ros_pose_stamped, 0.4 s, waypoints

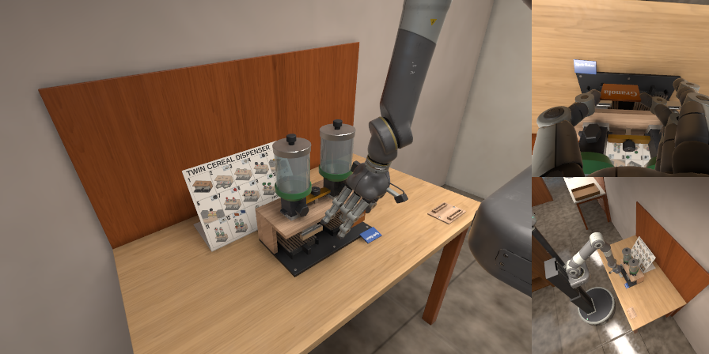R 485 -32 171, 24 0 -97, 0 100 0, 65, tips 0 -45 176, 30 96 176, 0 43 178, -30 102 174. Base. Camera 57 525 678, 76 -45 -48, -54 -84 -8
pose: {position: {x: 0.4848, y: -0.0318, z: 0.1715}, orientation: {x: 0.002, y: 0.993, z: 0.000, w: 0.122}}
gripper: {position: 0.0645}
thumb: {thumb_x: 0.0000, thumb_y: -0.0451, thumb_z: 0.1758}
index: {index_x: 0.0303, index_y: 0.0959, index_z: 0.1758}
middle: {middle_x: 0.0000, middle_y: 0.0427, middle_z: 0.1779}
ring: {ring_x: -0.0303, ring_y: 0.1018, ring_z: 0.1741}
base: {forward: 0.0000, left: 0.0000, turn_left: 0.000}

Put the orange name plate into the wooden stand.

pose: {position: {x: 0.5280, y: 0.0552, z: 0.1892}, orientation: {x: -0.003, y: 0.993, z: 0.000, w: 0.122}}
gripper: {position: 0.0496}
thumb: {thumb_x: 0.0000, thumb_y: -0.0346, thumb_z: 0.1740}
index: {index_x: 0.0303, index_y: 0.0956, index_z: 0.1759}
middle: {middle_x: 0.0000, middle_y: 0.0270, middle_z: 0.1751}
ring: {ring_x: -0.0303, ring_y: 0.1081, ring_z: 0.1697}
base: {forward: -0.0002, left: 0.0000, turn_left: 0.000}
